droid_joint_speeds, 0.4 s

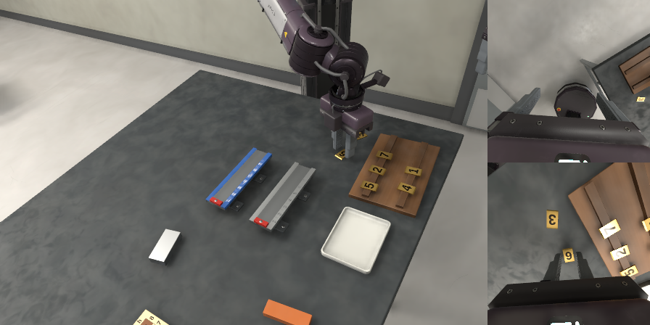R joints 30 5 -21 51 -50 -71 -51, 537 -125 21, 0 0 -100, 90 43 0, 28. L joints 10 -5 10 94 -29 -104 30, 495 229 148, 0 0 -100, 19 -98 0, 110. Torso joints 885. Camera 1165 -338 603, -74 -2 -68, 10 98 -14

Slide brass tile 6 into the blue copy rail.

[0.02, 0.01, -0.04, -0.02, -0.04, 0.03, -0.08, 0.74, 0.00, 0.00, 0.00, 0.00, 0.00, 0.00, 0.00, 0.00, 0.000]
